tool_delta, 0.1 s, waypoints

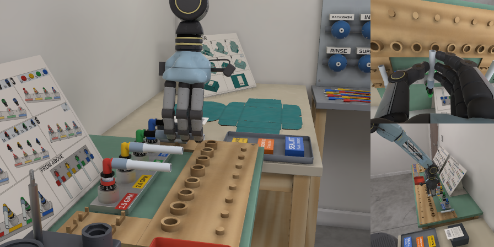R 3 282 923, -3 99 -13, -21 -13 -97, 8, tips 0 -17 175, 30 14 178, 0 14 178, -30 14 178. Camera 375, 0 28 96, 100 0 0

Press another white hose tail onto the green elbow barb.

R484499500499501500492t500530484i500482492m500483493r500482492
